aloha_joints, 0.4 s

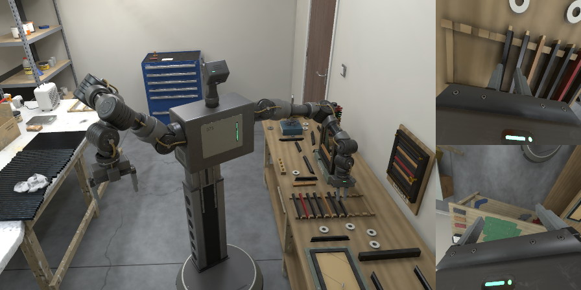R joints -5 140 7 97 -80 49 107, 379 -537 1357, 0 0 -100, 0 100 0, 110. L joints 28 78 -57 93 -50 -7 -113, 386 562 854, 18 -11 -98, -49 -87 1, 26. Torso joints 844. Base. Camera 1284 -655 2001, -76 42 -49, 50 86 -5
[0.483, 1.368, -1.000, 1.630, -0.875, -0.122, -1.971, 0.24, -0.093, 2.446, 0.117, 1.688, -1.405, 0.859, 1.863, 1.00, 0.844, 0.000, 0.000, 0.000]

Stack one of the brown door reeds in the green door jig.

[0.503, 1.316, -1.003, 1.544, -0.883, -0.122, -2.019, 0.24, -0.094, 2.446, 0.117, 1.688, -1.404, 0.859, 1.863, 1.00, 0.844, 0.000, 0.000, 0.000]
